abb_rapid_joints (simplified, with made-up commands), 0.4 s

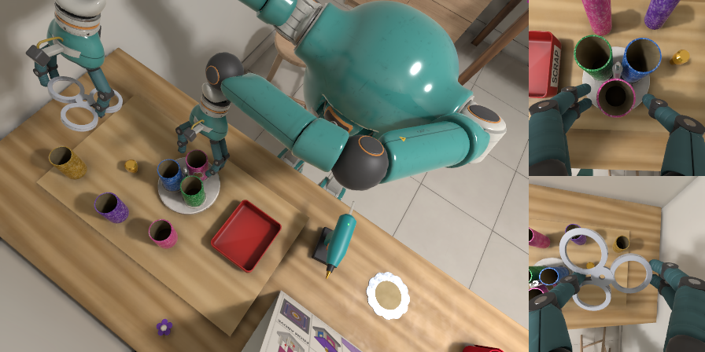R joints -24 125 78 86 -83 91 -74, 553 -420 276, 39 -14 -91, 12 -97 20, 89, tips 0 -54 145, 12 52 147, -12 53 146. L joints 140 5 -82 74 -98 88 11, 458 -223 104, 45 1 -89, 3 -100 0, 72, tips 0 45 145, 12 -44 147, -12 -44 147. Torso joints 351. Base. Camera 671 33 812, -36 -14 -92, -60 79 12
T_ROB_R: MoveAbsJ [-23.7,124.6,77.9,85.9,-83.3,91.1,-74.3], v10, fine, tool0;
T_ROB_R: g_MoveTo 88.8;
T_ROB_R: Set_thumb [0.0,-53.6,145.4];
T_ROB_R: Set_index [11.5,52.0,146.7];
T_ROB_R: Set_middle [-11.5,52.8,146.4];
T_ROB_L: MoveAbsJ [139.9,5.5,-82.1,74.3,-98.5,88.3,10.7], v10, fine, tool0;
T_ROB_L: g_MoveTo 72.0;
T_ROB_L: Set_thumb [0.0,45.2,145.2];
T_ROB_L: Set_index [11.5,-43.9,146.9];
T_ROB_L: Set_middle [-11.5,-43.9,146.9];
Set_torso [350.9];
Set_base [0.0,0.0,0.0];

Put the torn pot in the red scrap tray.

T_ROB_R: g_MoveTo 74.1;
T_ROB_R: Set_thumb [0.0,-46.9,145.8];
T_ROB_R: Set_index [11.5,47.1,146.8];
T_ROB_R: Set_middle [-11.5,46.8,146.7];
T_ROB_L: MoveAbsJ [138.0,4.9,-83.7,74.7,-100.0,86.8,11.7], v60, fine, tool0;
T_ROB_L: g_MoveTo 58.8;
T_ROB_L: Set_thumb [0.0,35.5,144.8];
T_ROB_L: Set_index [11.5,-36.4,145.9];
T_ROB_L: Set_middle [-11.5,-36.4,145.9];
Set_base [0.0,-0.1,0.0];
